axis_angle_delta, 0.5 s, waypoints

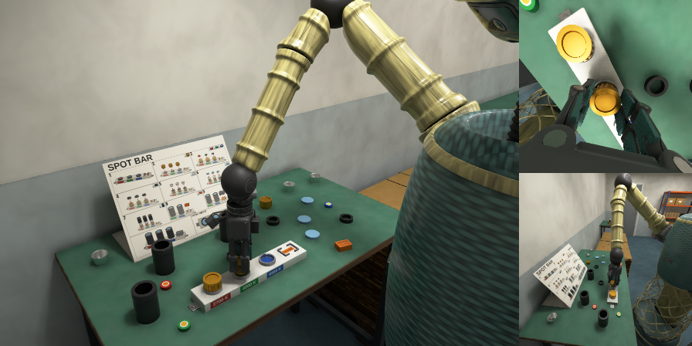R 576 -50 876, 0 0 -100, 42 -91 0, 44. Base. Camera 111 634 1496, 47 -78 -41, -86 -51 0

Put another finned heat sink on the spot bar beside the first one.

position: 0.0 0.0 -1.4; gripper: 3.7
base: 0.0 0.0 0.0
